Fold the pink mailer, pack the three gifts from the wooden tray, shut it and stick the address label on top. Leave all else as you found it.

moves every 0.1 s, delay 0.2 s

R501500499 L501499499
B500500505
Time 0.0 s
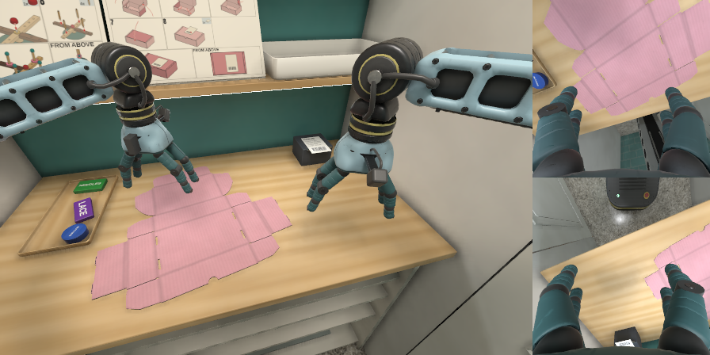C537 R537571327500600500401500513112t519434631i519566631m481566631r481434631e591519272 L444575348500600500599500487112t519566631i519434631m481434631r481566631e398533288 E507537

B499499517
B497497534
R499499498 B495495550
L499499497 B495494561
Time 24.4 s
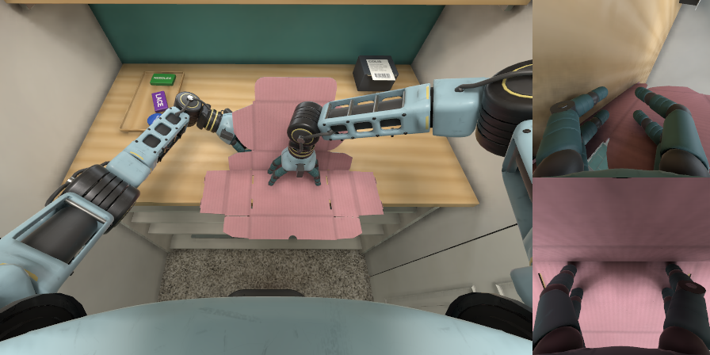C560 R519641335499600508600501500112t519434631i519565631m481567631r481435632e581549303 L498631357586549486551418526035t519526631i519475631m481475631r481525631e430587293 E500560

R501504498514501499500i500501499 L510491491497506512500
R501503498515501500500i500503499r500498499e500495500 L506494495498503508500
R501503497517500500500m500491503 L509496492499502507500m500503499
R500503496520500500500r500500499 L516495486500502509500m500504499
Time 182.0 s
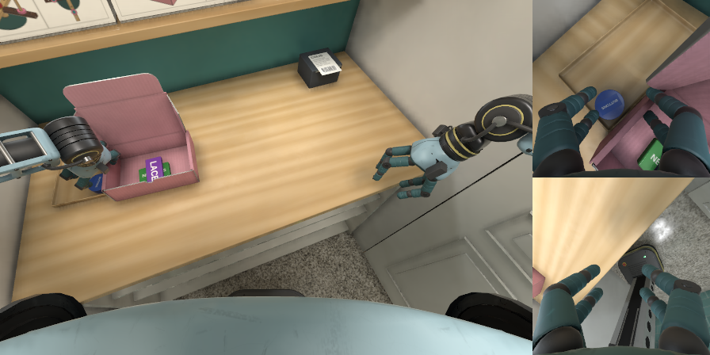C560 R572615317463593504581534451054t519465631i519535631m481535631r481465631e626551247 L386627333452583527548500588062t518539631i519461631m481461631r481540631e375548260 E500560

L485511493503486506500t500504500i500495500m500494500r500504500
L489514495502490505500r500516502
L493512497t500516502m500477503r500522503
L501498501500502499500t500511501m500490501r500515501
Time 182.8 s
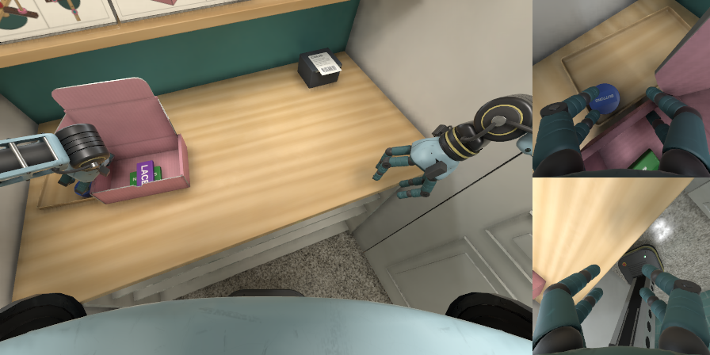C560 R572615317463593503581534451054t519465631i519535631m481535631r481465631e627551247 L382630331444579523536498593063t519542631i519463631m481461631r481545631e376549262 E500560

L500501497499499500500t500499500r500492500
L498509496499498501500t500498500r500492500
L497516495499497502500t500498500r500492500
L497517495t499498500r500492500
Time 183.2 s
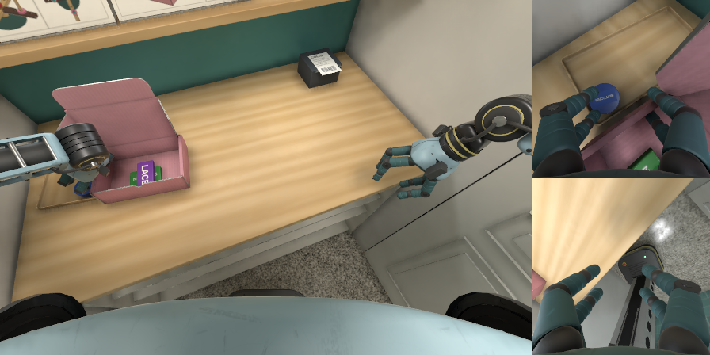C560 R572615317463593504581534451054t519465631i519535631m481535631r481465631e626551248 L382630331443579522535499594062t519541632i519463631m481462631r481542631e376549263 E500560

L497516496r500491500
Lt498498500r500490500
Lr500489500
L496513496r500488500
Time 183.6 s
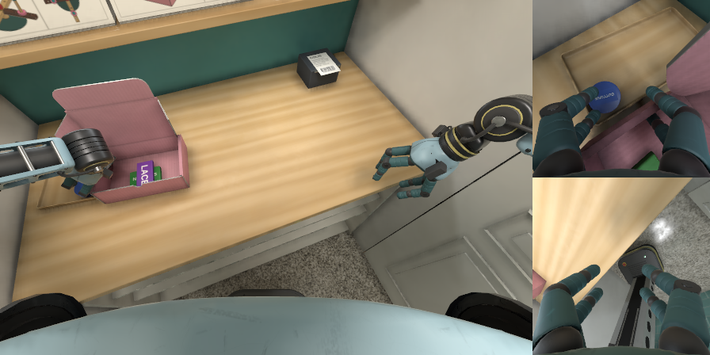C560 R572616318463593504581534452054t519465631i519535631m481535631r481465631e625552249 L381632331442578523532496595061t520540631i519463631m481462631r481542630e376550265 E500560

Lt497498500r500487500
Lt497498500r500487501
L496509496t497501500i500497500m500497500r500489501
L496501496
L493494495494498501500t496502500
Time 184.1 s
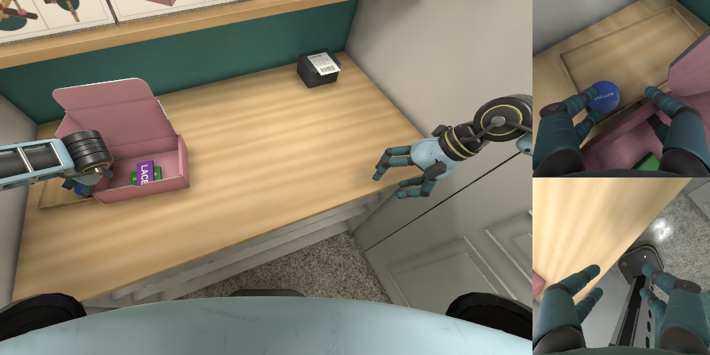C560 R572615317463593504581534452054t519465631i519535631m481535631r481465631e625552248 L381632331443578524532495595061t520539631i519462631m481462631r481542631e375550264 E500560

L484491492495492502500
L477492491497488502500r500488501
L477500490498487502500t498504500
L483508492499489502500r500488500
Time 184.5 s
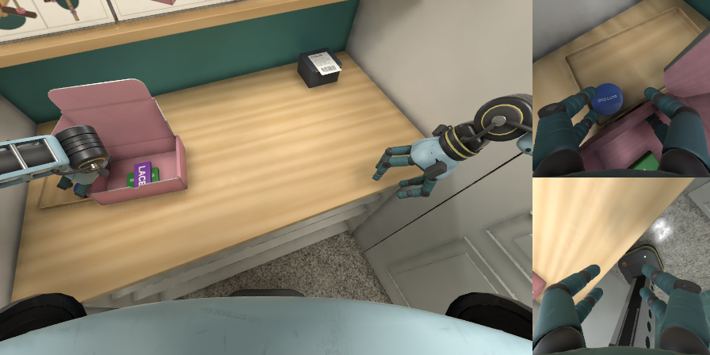C560 R572615317463593504581534451054t519465631i519535631m481535631r481465631e626551247 L378630328441579516525499597062t518538631i519460631m481459631r481541631e376549261 E500560

L490513496t498505500
L495512499t498506500
L497511501
L498511503t498507500
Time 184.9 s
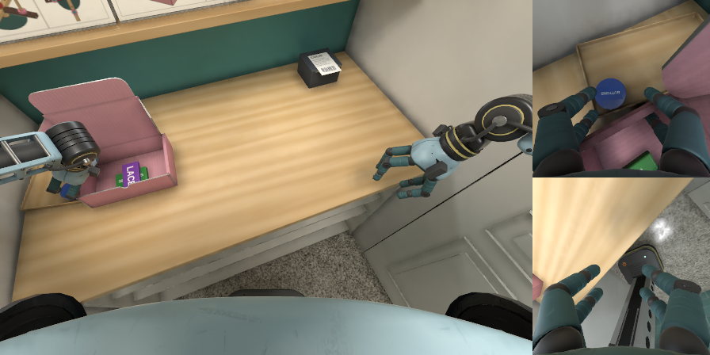C560 R572615317463593504581534452054t519465631i519535631m481535631r481465631e626551248 L373632327440579511516499599062t518538631i519460631m481459631r481542631e375550262 E500560

L498510506m500501500
L498510509t498508499r500488500
L499510510t498510499m500503500
L499510509
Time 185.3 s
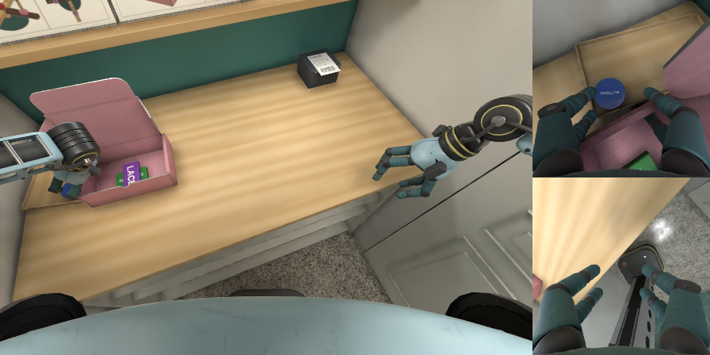C560 R572615318463593504581534452054t519465631i519535631m481535631r481465631e625552249 L373632329440579512517498599061t518537631i519460631m481457631r481541631e376550265 E500560

Lt498512500
Lm500503501
Lt498512500
Lt498513500
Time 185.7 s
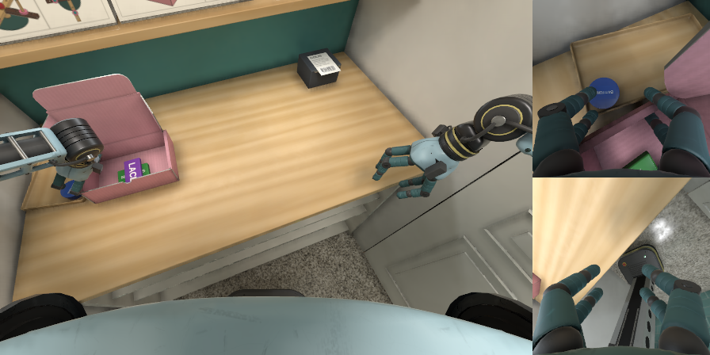C560 R572615318463593504581534452054t519465631i519535631m481535631r481465631e625552249 L373632331440579512516497599062t519538631i519460631m481459631r481541631e376550266 E500560

hold
L497509502t498513499
L498506501m500502500r500487500
L500502500497500501500t498513499
L502497499498500501500r500486500
L504491498t498513499
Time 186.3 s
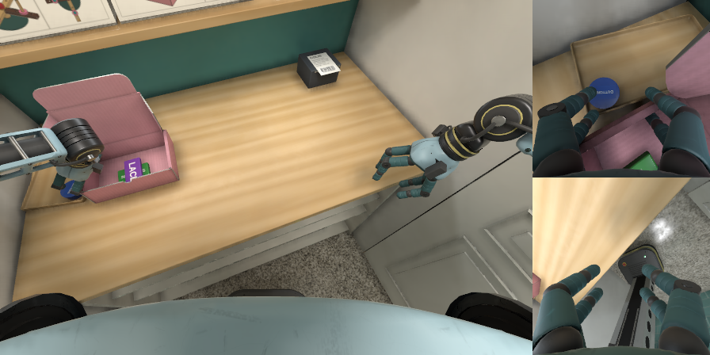C560 R572615317463593504581534452054t519465631i519535631m481535631r481465631e626552249 L374632330440579511516498599064t519540631i519460631m481460631r481542631e376550265 E500560

L505486495499500501500r500484500
L507482493500500501500m500499500r500487500e497493495
L508481491t500497500i500508500m500507500r500489500
L509480490500500501500t501486499i500519498m500518497r500479498
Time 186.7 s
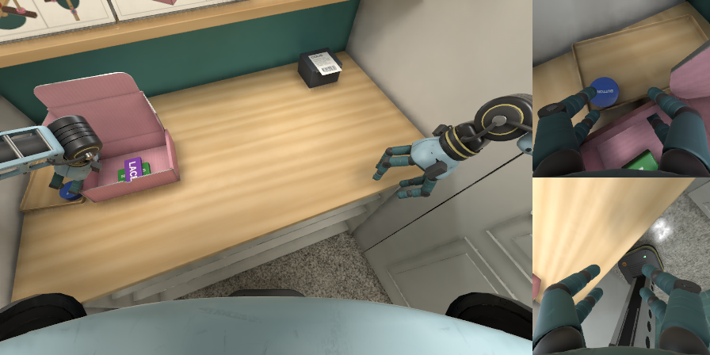C560 R572615317463593504581534451054t519465631i519535631m481535631r481465631e626551247 L376628328441580511516498599068t518544631i519460631m481461631r481544632e376549262 E500560

L511479489t501477497i500531494m500530493r500467494
L514479489500498499500t500482496i500523494m500523494r500471493
L519482488500492497500t500486497i500517495m500518495
L524487489499485494500t500495500i500505500m500508499r500490498
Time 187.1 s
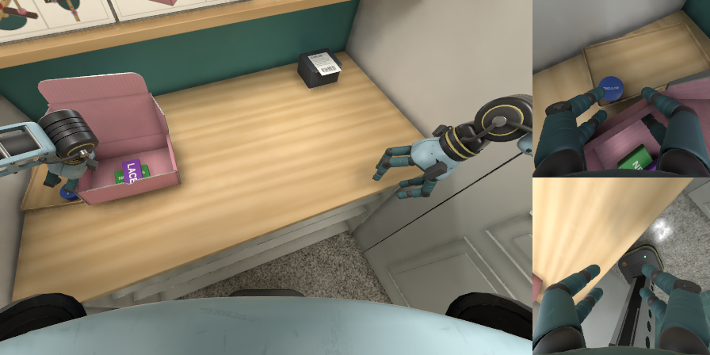C560 R572615317463593504581534451054t519465631i519535631m481535631r481465631e626551247 L380620325440580512515497599021t519522628i519485627m481483627r481523630e375548258 E500560

L527492490499480492500t500501502i500497503m500503501r500497500
L527495492499477491500t500505503i500492504m500498502r500501501
L527497492499476490500t500506502i500492503m500497502r500503501
L525498492499477490500t500506501i500493502m500496501r500503500
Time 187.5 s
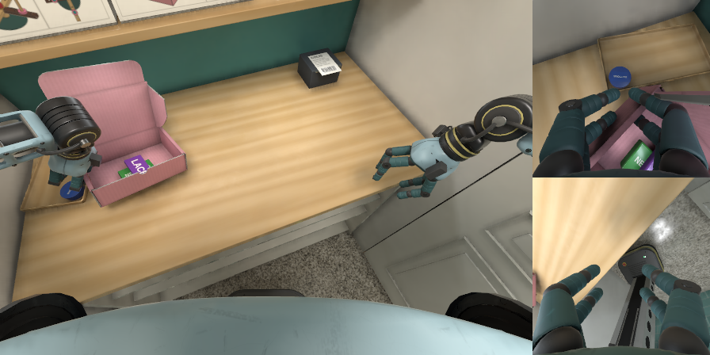C560 R572615317463593504581534451054t519465631i519535631m481535631r481465631e626551247 L389617321446584499494497600015t519519629i519487628m481485629r481521630e376547262 E500560

L521499494499480492500i500495501m500496501r500503500
L516499495500485494500t500500501i500499501m500500501r500499500
L509499497
L504500498500497498500t500503501i500494501m500493501r500506501
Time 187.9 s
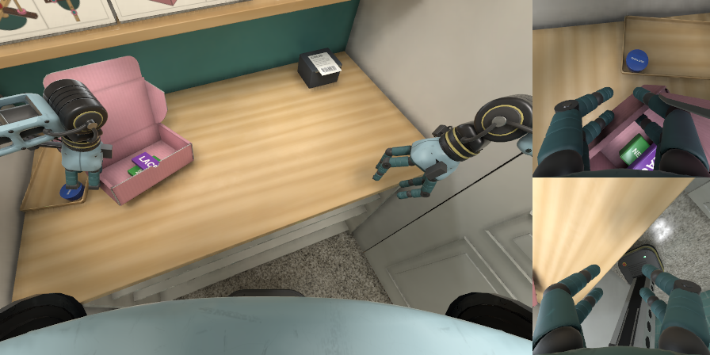C560 R572615317463593504581534451054t519465631i519535631m481535631r481465631e626551247 L397616319457589486470500595027t519524630i519481630m481481630r481524630e378546266 E500560

Lt500514501i500481501m500481501r500514501
Lt500517500i500479500m500478500r500517500
Li500484500m500484500r500512500
hold
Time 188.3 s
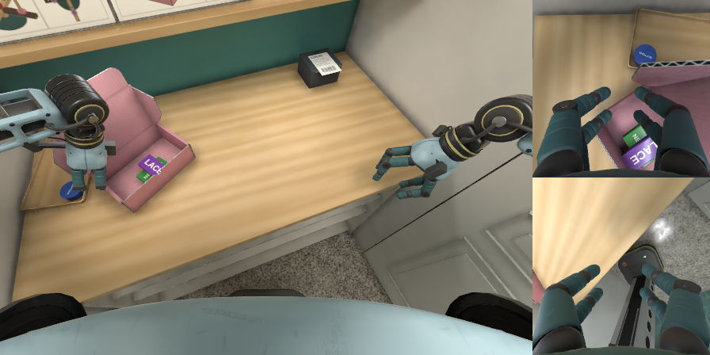C560 R572615317463593504581534451054t519465631i519535631m481535631r481465631e626551247 L398616319458590485467500594044t519532632i519471631m481471632r481531631e378546267 E500560

hold
L506500498501494499500t500496500i500504500m500504500r500496500
L513501498501488498500t500488500i500512500m500512500r500488500
L522501498502482497500t500488500i500512500r500488500e508496514
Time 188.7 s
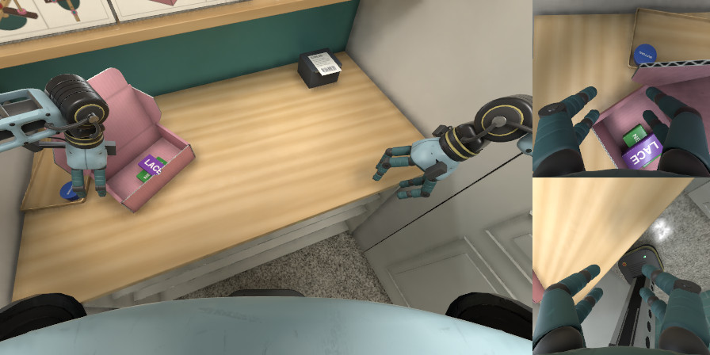C560 R572615317463593504581534451054t519465631i519535631m481535631r481465631e626551247 L398617319459590485467500594064t519540631i519460631m481460631r481540631e378546267 E500560

L527502498502478497500t500488500i500512500m500512500r500488500
L530502498503475496500t500497499i500505499m500505499r500495499
L531502498503474496500t500485496i500522493m500523493r500478493
L530504497503475496500t500496500i500505500m500505500r500495500
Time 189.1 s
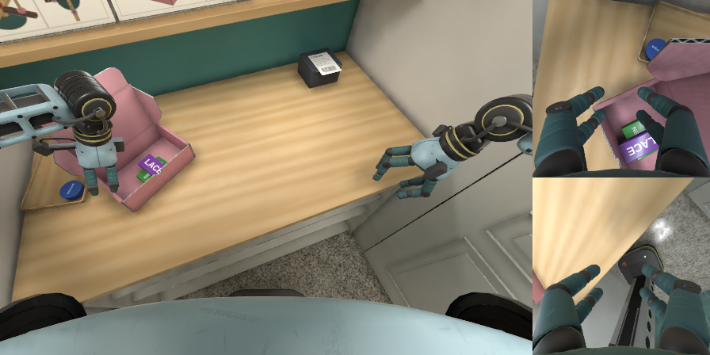C560 R572615317463593504581534451054t519465631i519535631m481535631r481465631e626551247 L407617318467592478443499582036t519526631i519473631m481473631r481526631e381545272 E500560

L528507497503477496500t500498500i500503500m500504500r500497500
L519514498502484497500t500488496i500517494m500518493r500483494
L510520499501491498500t500501501i500497501m500496501r500503501
L503524499i500494502
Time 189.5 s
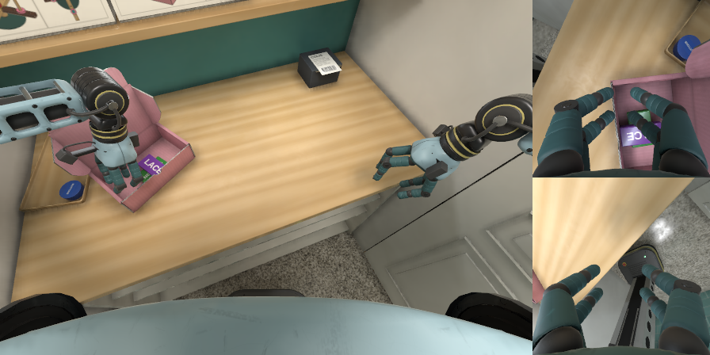C560 R572615317463593504581534451054t519465631i519535631m481535631r481465631e626551247 L417620317478594473422500563016t519517629i519485629m481486629r481515629e383546275 E500560

L501524499t500508503i500489504m500488504r500511504
L500520498
L500516498
L499509499
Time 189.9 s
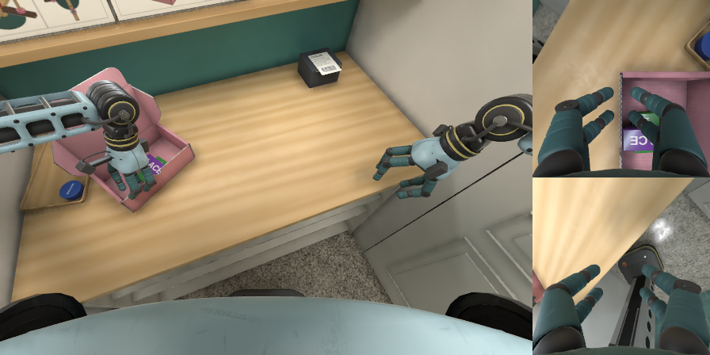C560 R572615317463593504581534451054t519465631i519535631m481535631r481465631e626551247 L418627317479594472420500561024t519521631i519480631m481480631r481520631e384549277 E500560

hold
hold
hold
Lt500495500i500505500m500505500r500495500
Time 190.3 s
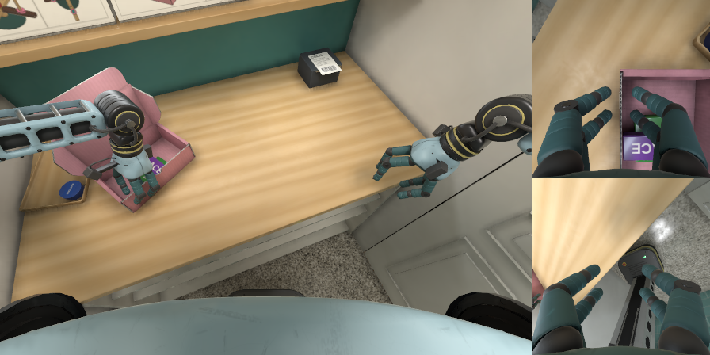C560 R572615317463593504581534451054t519465631i519535631m481535631r481465631e626551247 L418631317479594473421500561026t519521631i519479631m481479631r481521631e384550277 E500560

hold
Lt500495500i500505500m500505500r500495500
Lt500495500i500505500m500505500r500495500
Lt500495500i500505500m500505500r500495500
Lt500495500i500505500m500505500r500495500
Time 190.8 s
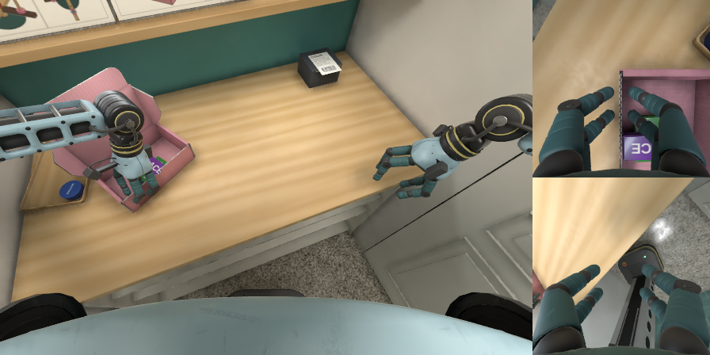C560 R572615317463593504581534451054t519465631i519535631m481535631r481465631e626551247 L418631317479594473421500561016t519516631i519484631m481484631r481516631e384550277 E500560

Lt500495500i500505500m500505500r500495500
Lt500495500i500505500m500505500r500495500
Lt500495500i500505500m500505500r500495500
Lt500495500i500505500m500505500r500495500
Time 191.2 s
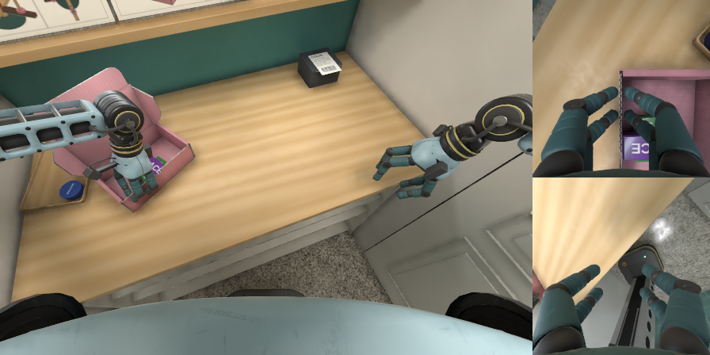C560 R572615317463593504581534451054t519465631i519535631m481535631r481465631e626551247 L418631317479594473421500561004t519510631i519490631m481490631r481510631e384550277 E500560

Lt500496498i500506497m500505497r500494497
Lt500491495i500515492m500515492r500485492
Lt500485491i500524486m500523486r500477486
Lt500484491i500525485m500524486r500476486
Lr500477486
Lt500486492
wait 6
L501499499
L507499497500502500500
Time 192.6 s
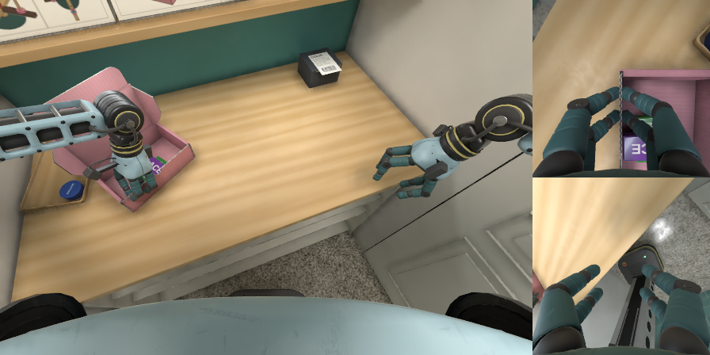C560 R572615317463593504581534451054t519465631i519535631m481535631r481465631e626551247 L418631317479594473421500561000t519506630i519493631m481493631r481506631e384550277 E500560

L516499496500505500500
L528500493500509500500
L538499492500512500500
L545499491500513500500e521499524
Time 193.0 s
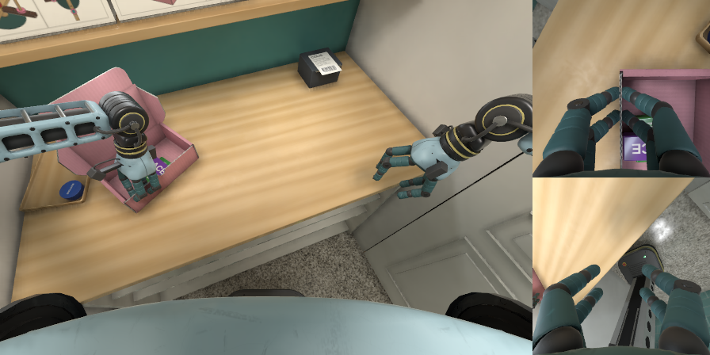C560 R572615317463593504581534451054t519465631i519535631m481535631r481465631e626551247 L425631316477594474425500566000t519506630i519493631m481493631r481506631e386550280 E500560

L547499491500514500500
L547500491500514500500
L546500491500515499500
L546499492500515499500
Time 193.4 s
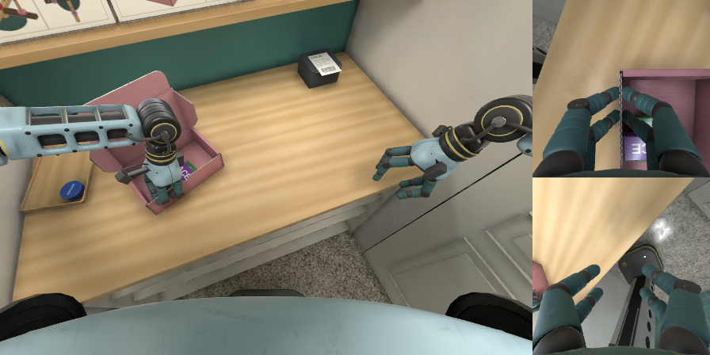C560 R572616317463593504581534451054t519465631i519535631m481535631r481465631e626551247 L441631313473594479438500578000t519506630i519493631m481493630r481507631e394551288 E500560

L546499493500514499500
L546499493500514499500
L546499494500514499500
L546500494500515500500
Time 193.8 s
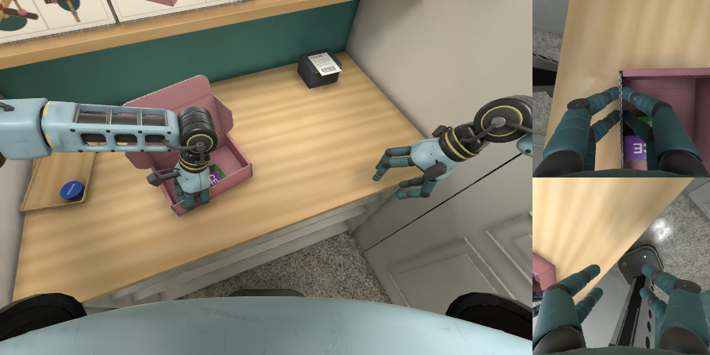C560 R572616317463593504581534451054t519465631i519535631m481535631r481465631e626551247 L456631311470594483451500587000t519506630i519493631m481493630r481507631e405553296 E500560

L546500494500515500500
L546500495500514499500e542502515
L546499496500514499500
L546499497500514499500
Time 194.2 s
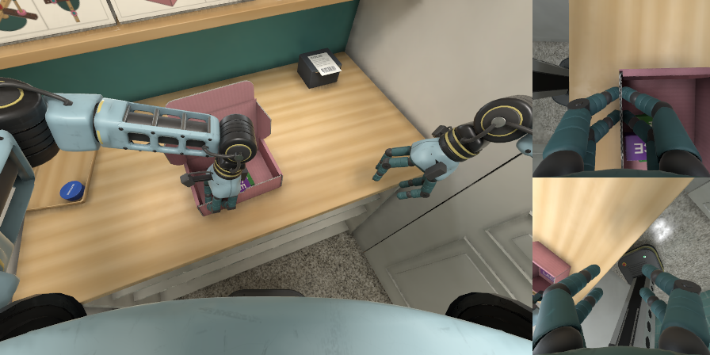C560 R572616317463593504581534451054t519465631i519535631m481535631r481465631e626551247 L473631310467594489467500594000t519506630i519493631m481494630r481507631e420554303 E500560

L545499497500514499500
L537499497500512499500
L526499497501509499500
L514499498
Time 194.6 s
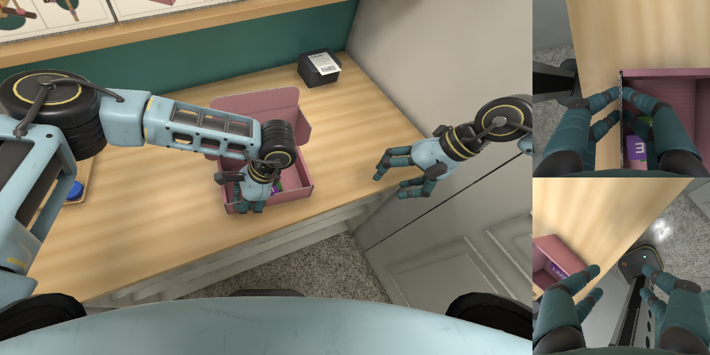C560 R572615317463593504581534451054t519465631i519535631m481535631r481465631e626551247 L489631309466594494483501599000t519506630i519493631m481493630r481507631e435555306 E500560

hold
hold
L499500499500500500500
hold
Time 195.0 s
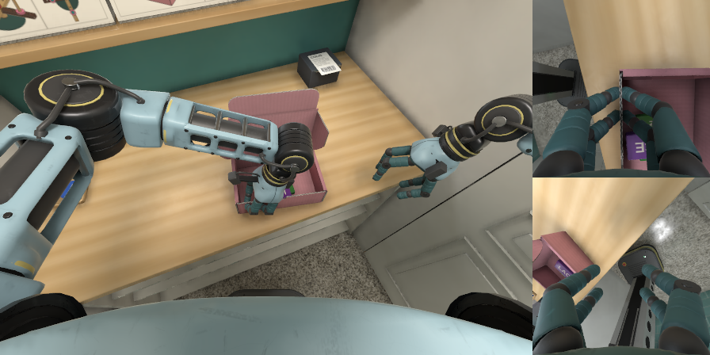C560 R572615317463593504581534451054t519465631i519535631m481535631r481465631e626551247 L493631309466594496487500599000t519506630i519493631m481493630r481507631e438555306 E500560

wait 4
L498499499
Lt500487493r500476485
hold
hold
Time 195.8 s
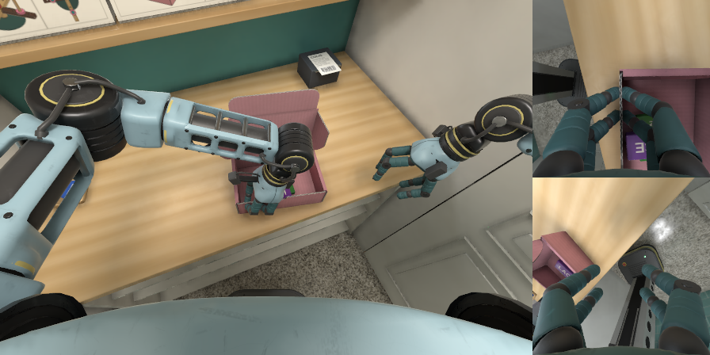C560 R572615317463593504581534451054t519465631i519535631m481535631r481465631e626551247 L492631309466594496487500599000t519506630i519493631m481493630r481507631e438555306 E500560

Rt500497500i500503500m500503500r500497500 Lt500490495i500519489m500517490r500482490
Lt500496498i500507497m500506497r500494497
Lt500501500i500499500m500499500r500501500
Lt500503500i500497500m500497500r500503500
Lt500505500i500495500m500495500r500505500
Lt500517500i500483500m500483500r500517500
Lt500527500i500473500m500473500r500527500
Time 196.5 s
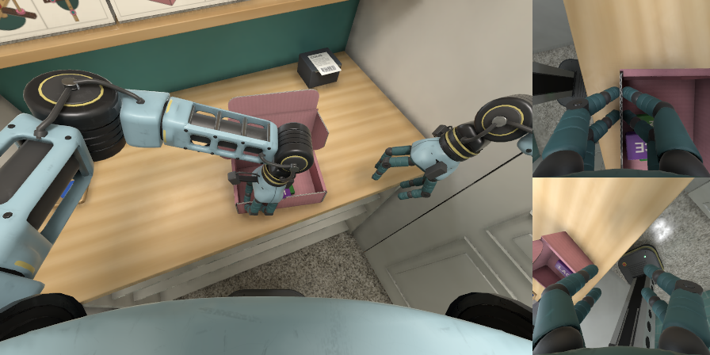C560 R572615317463593504581534451059t519462631i519537631m481537631r481463631e626551247 L492631309466594496487500599003t519509630i519490631m481491631r481509631e438555306 E500560

Lt500528500i500472500m500472500r500528500
Lt500518500
hold
hold
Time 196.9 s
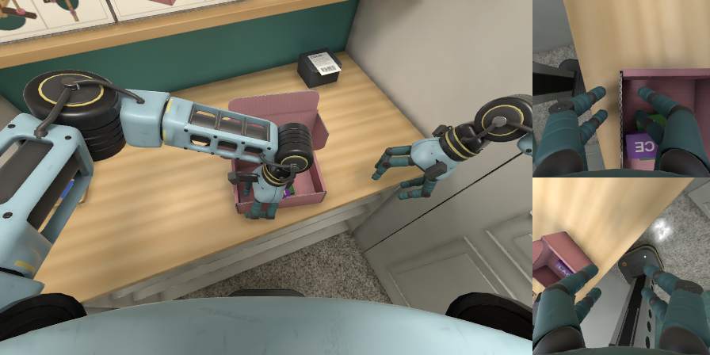C560 R572615317463593504581534451059t519462631i519537631m481537631r481463631e626551247 L492631309466594496487500599062t519540631i519462631m481462631r481538631e438555306 E500560

Lm500498500
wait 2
L499499499
L499492499
L499483499
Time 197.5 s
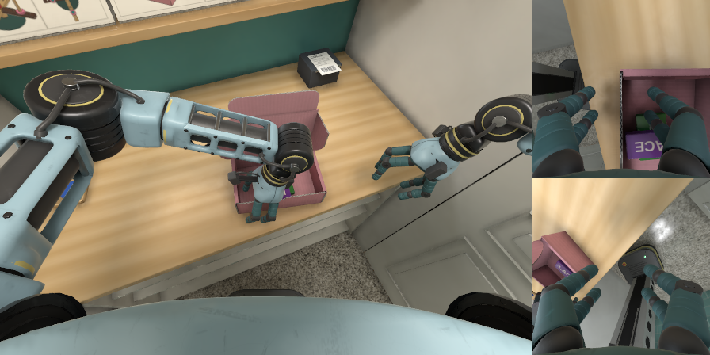C560 R572615317463593504581534451059t519462631i519537631m481537631r481463631e626551247 L492630309466594496487500599068t519542631i519458631m481458631r481542631e438555306 E500560

L499472499
L496466498
L483468495
R498499499501499499500 L466474491
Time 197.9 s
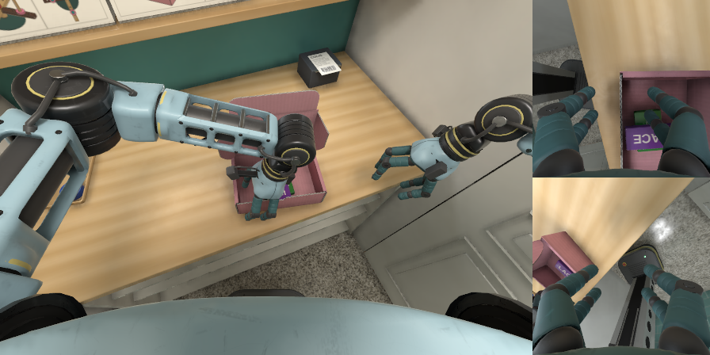C560 R572615317463593504581534451059t519462631i519537631m481537631r481463631e626551247 L492622309467594496487500599068t519542631i519458631m481458631r481542631e436551306 E500560

R492499501504497497500 L451483487
R485499503507493494500 L440491485
R478499505511489491500 L434497489499500502500
R474499506514486488500 L432500496
